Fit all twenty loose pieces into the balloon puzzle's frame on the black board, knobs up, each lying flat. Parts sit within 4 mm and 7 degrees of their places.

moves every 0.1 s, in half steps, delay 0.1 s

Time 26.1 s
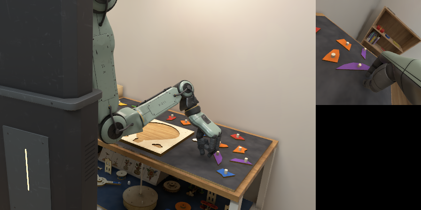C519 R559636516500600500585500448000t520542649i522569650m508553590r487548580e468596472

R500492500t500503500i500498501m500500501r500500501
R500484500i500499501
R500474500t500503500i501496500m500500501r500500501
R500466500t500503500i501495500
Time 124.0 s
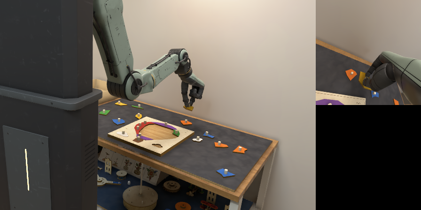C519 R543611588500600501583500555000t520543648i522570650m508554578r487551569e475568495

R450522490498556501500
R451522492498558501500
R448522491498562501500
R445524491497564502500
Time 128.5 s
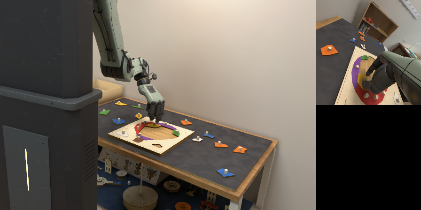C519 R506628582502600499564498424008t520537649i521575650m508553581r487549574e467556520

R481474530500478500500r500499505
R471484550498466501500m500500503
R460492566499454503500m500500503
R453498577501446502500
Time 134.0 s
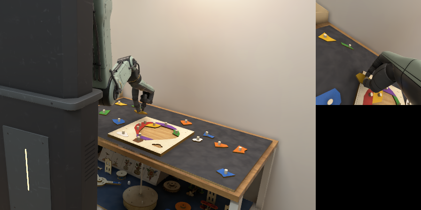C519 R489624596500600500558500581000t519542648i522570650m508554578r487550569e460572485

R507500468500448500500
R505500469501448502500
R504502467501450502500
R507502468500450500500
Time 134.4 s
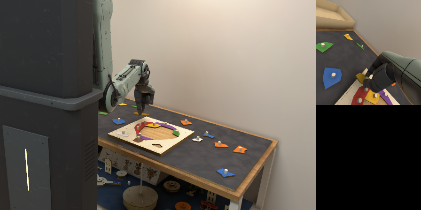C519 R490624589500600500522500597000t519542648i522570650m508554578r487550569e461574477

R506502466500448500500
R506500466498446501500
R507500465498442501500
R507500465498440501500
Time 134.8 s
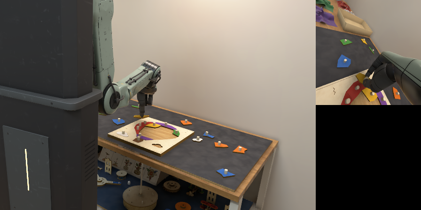C519 R491624582501600501481499598000t519542648i522569650m508554578r487550569e463574476

R505502462498440501500
R505502462498438501500
R508500463498438501500
R508500463497438502500
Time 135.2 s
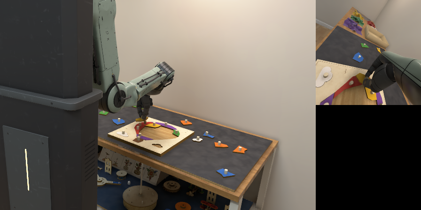C519 R493624574501600502438499579000t519542648i522570650m508554578r487550569e468573480

R507500461496438500500
R505502462496438500500
R505502462496440500500
R506504464497442499500
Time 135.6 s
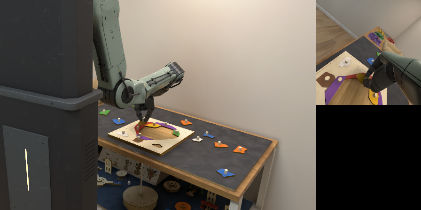C519 R494624565500600501409500542000t519542648i522570650m508554578r487550569e474570486

R505506469497450499500
R505508476496462500500
R502512485496476500500
R500514493497488499500
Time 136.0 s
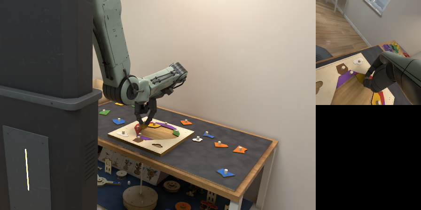C519 R495626560500600501401500514000t519542648i522570650m508554578r487550569e476569490

R501516497498496501500
R502516499498498504500
R502516499498500504500
R500518500
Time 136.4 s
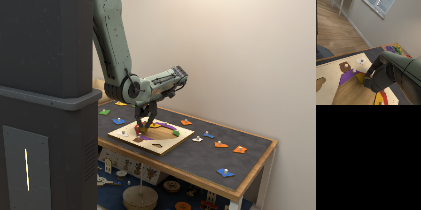C519 R495630559498600500401498512000t519542648i522570650m508554578r487550569e477568492

R500516500
R500514500
R496512498
R491506496
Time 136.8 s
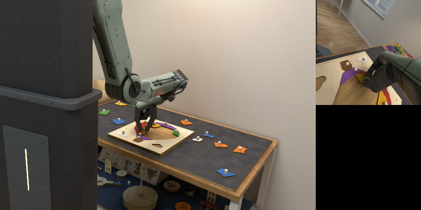C519 R495633559498600499401498512000t519542648i522570650m508554578r487550569e477568492

R492502498
R497502499
R500504500
hold
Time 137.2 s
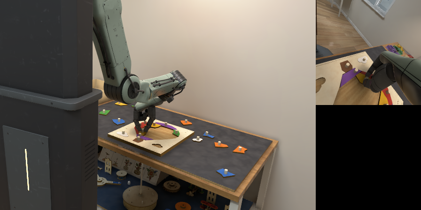C519 R494634559498600499401498512000t519542648i522569650m508554578r487550569e477569491

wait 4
Rt500502500i500498500
Rt500499500i500499500
Ri500501500
hold
Rt500499500i500502500
hold
Rt500497500i499503500
Rt500498500
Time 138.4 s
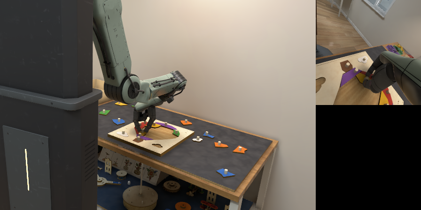C519 R494634559498600499401498512004t519540648i521572650m508554578r487550569e477569491

Rm500500501r500500501
Rt501499500i500502500m500498504r500499505
R500494500m500499504r500499507
R500486500t500498500r500499507
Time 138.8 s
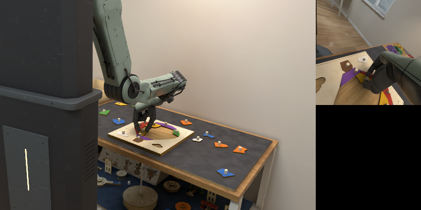C519 R494633559498600500401498512006t520538648i521574650m508552581r487549573e477569491

R500474500i500501500m500500503r500499505
R498462501r500499504
R496452509500504500500m500500503
R491448524500510500500m500500503
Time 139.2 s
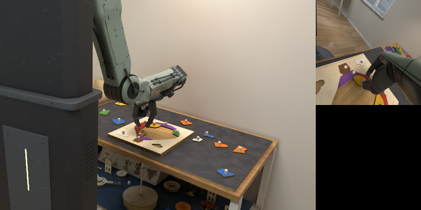C519 R494625560498600500401498513008t519537648i521576650m508552584r487548579e476569491

R480454549500520500500
R472464577498530501500m499500503
R464470600500538500500m499500503
R458472613500544500500
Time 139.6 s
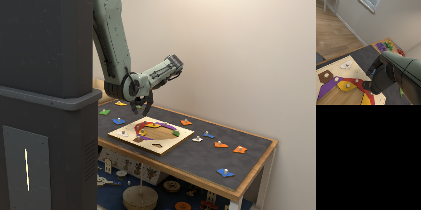C519 R487616576499600499406499534008t519537648i521576650m508552588r487548580e476567496

R457474619500548500500
R455476620502550499500
R453476621503550498500
R456474622504548500500
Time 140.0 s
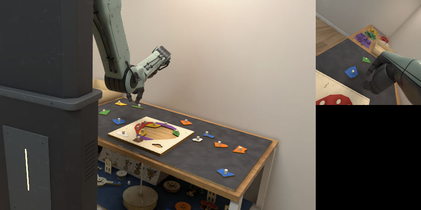C519 R477611602499600498425501566008t519537648i521576650m508552589r487548580e473563507

R456474622504548500500
R456474622503550498500
R454476623503550498500
R454474623503548498500
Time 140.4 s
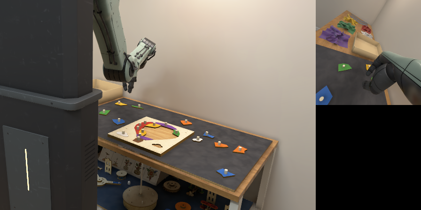C519 R467605628499600498454501589008t519537648i521576650m508552589r487548580e469555521

R458474616503546498500
R460476608503544498500
R465480593503538498500
R472482575503530498500
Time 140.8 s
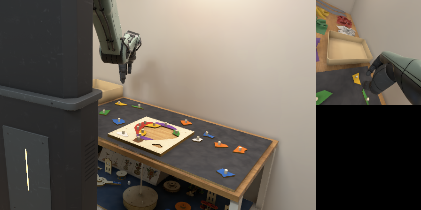C519 R457601652499600498484501599008t519537648i521576650m508552589r487548580e462541538

R481486553503522498500
R491490528503512498500
R499496510
R501500502502502499500
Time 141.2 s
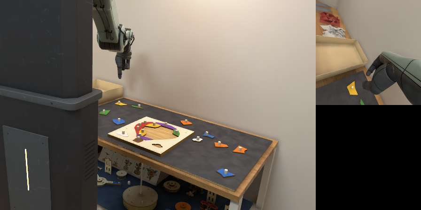C519 R455598659499600500495500600008t519537648i521576650m508552589r487548580e459534544

hold
hold
hold
R500506500
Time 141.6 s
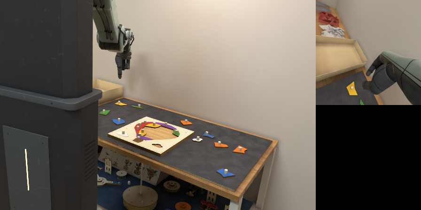C519 R455598659500600500495500600008t519537648i521576650m508552589r487548580e459534544

R502518499e500518500
R500532500e499536498
R500544500e500544500
R501552502e498540501
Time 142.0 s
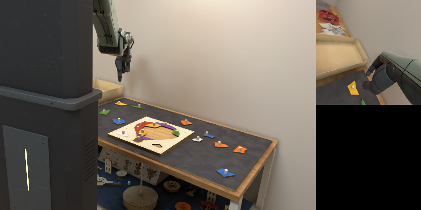C519 R455605659500600500495500600008t519537648i521576650m508552589r487548580e459541544

R500552500e500540500
R500542500e500542500
R500540500e499542498
R500538500e499542498
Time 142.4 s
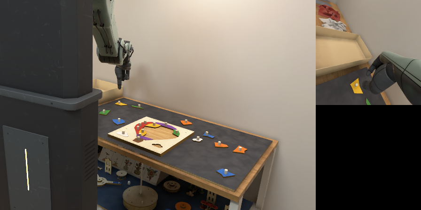C519 R455616659500600500495500600008t519537648i521576650m508552589r487548580e459550544

R500540500e499542498
R500540500e500542500
R500540500e500542500
R500536500e499542498
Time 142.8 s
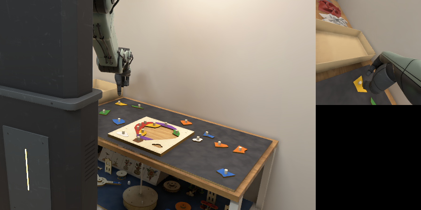C519 R455625659500600500495500600008t519537648i521576650m508552589r487548580e459559544

R500526500e499542498
R500512500e499526498
hold
hold
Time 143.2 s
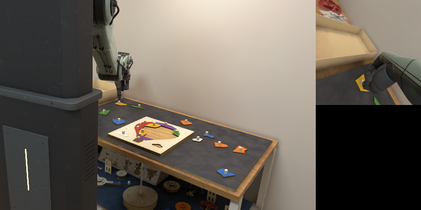C519 R455628660500600500495500600008t519537648i521576650m508552589r487548580e459565544

hold
hold
hold
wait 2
R500510500
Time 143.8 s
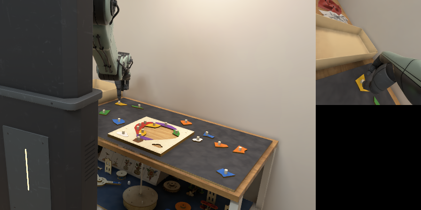C519 R455628659500600500495500600008t519537648i521576650m508552589r487548580e459565544

R500522500
R500528500
R501526502
R500520500502500499500
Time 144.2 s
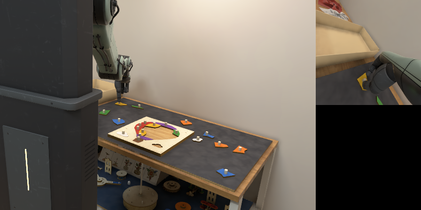C519 R455634660500600500495500600008t519537648i521576650m508552589r487548580e459563545

R502516499
hold
R500502500
hold
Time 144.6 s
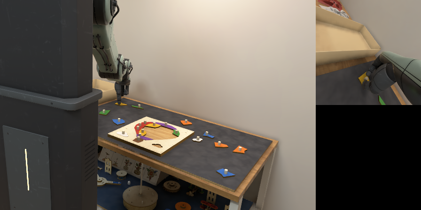C519 R455636660500600500495500600008t519537648i521576650m508552589r487548580e459563545

hold
Rt500503500i500496500
hold
hold
Rt500503500i500496500
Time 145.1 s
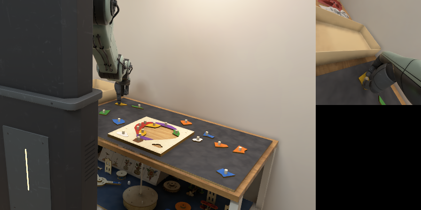C519 R455636660500600500495500600004t520539648i521572650m508552589r487548580e459563545

hold
Rt500503500i500498500
Rt500501500i500498500
Rt500504499i501495498m500500497r500500497
Rm500500496r500500496
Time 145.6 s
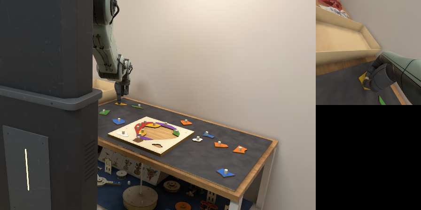C519 R455636660500600500495500600001t520541648i521570650m508552589r487548580e459563545

R500498500t500506498i501494498
R500492500m500500496r500500496
R500484500m500500496
R500474500t501505499r500500497
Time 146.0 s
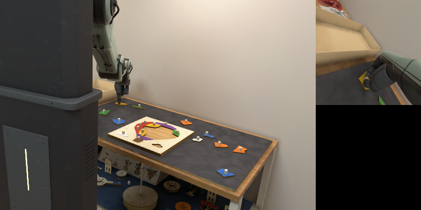C519 R455635660500600500495500600000t519542648i522569650m508552584r487548575e459564544

R500468500m501500496r500501497
R500472500
R500482500
Rm500501498r500501498
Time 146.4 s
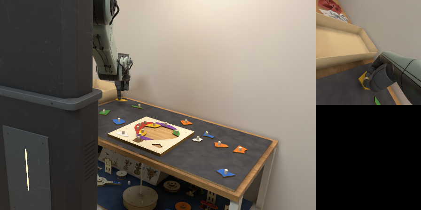C519 R455629660500600501495499600000t519542648i522569650m509552580r487549571e459565544

hold
hold
hold
R503496493500502500500
R508492486500506500500
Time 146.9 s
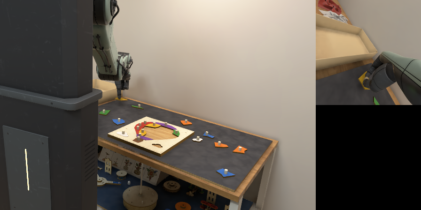C519 R455628660500600500495500600000t519542648i522569650m509554578r487550569e459565543

R517490469500514500500
R523488453500522500500
R529490439497530499500
R534490428497536499500
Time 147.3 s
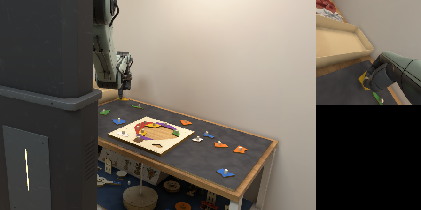C519 R459626652500600501508499600000t519542648i522569650m509554578r487550569e459576533

R540492423500538500500
R546494410500544500500
R553496394497550499500
R556500387497554499500
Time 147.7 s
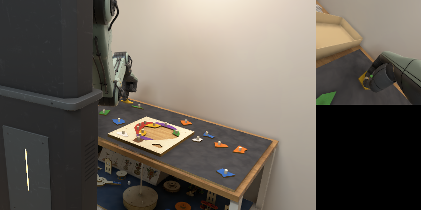C519 R469624633500600502539499592000t519542648i522569650m509554578r487550569e458589517

R558502386497556499500
R558502386496556500500
R558502386496556500500
R558502386496556498500t502505499r500501500
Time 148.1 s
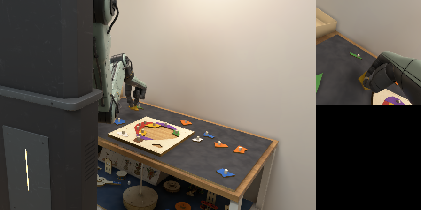C519 R482624608499600502573500568000t519542648i522569650m509554578r487550569e459597501

R558502386496556498500
R557502389496554500500
R554506395496550500500
R544508413497542499500
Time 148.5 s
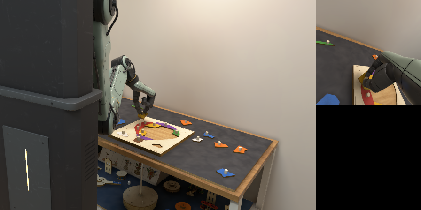C519 R494624584499600502594500533000t520542648i522569650m509554578r487551569e459601489

R532510437496532498500
R520514463496520498500
R509516483497510499500
R501518495499502498500
